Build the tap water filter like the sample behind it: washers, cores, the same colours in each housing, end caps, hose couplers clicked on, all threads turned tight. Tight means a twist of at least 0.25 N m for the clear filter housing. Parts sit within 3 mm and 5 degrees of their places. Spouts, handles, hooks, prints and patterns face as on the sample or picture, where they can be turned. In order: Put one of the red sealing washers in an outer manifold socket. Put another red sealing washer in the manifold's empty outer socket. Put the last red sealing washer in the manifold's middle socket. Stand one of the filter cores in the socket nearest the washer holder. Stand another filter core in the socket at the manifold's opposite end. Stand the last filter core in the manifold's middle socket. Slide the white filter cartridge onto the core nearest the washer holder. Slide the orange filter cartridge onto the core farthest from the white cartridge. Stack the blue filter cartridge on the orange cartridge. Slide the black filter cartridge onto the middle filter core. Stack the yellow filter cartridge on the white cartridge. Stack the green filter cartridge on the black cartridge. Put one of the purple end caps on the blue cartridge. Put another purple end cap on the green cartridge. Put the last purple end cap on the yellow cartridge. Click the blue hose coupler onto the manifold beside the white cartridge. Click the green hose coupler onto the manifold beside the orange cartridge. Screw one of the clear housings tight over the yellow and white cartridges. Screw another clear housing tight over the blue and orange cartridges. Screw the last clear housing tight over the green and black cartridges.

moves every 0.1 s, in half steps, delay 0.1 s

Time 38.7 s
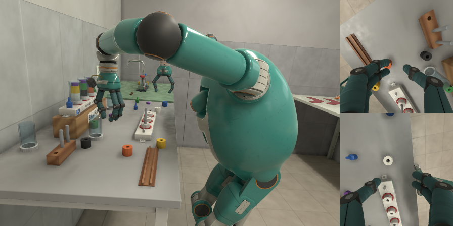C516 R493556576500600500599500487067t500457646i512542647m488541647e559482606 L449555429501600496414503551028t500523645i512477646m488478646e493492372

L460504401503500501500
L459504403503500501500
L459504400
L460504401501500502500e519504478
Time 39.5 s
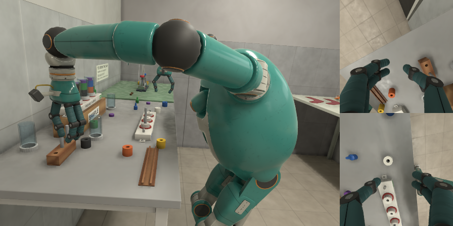C516 R493556576500600500599500487067t500457646i512542647m488541647e559482606 L433556388500600500414500551028t500523645i512477646m488478646e502497360

L490502478
hold
L500500500500500500500
hold
hold
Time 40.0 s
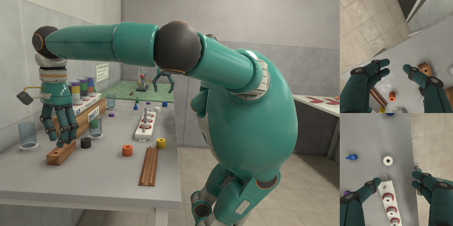C516 R493556576500600500599500487067t500457646i512542647m488541647e559482606 L431557384500600501414499551028t500523645i512477646m488478646e502498359

B499500494
B496501481
B492501464
B488502449
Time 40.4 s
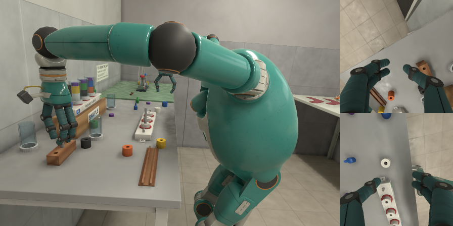C516 R496556578500600500599500485067t500457646i512542647m488541647e563482607 L429557387500600501415499553028t500523645i512477646m488478646e500498360

B486502439
B485503433
B485503433
B486502439
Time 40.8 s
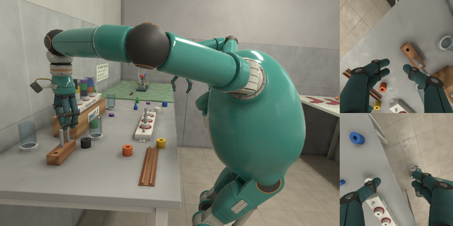C516 R525556590500600500594500466067t500457646i512542647m488541647e592482605 L422557416500600501428499569028t500523645i512477646m488478646e487498374

B489502449
B492501463
B496501480
hold
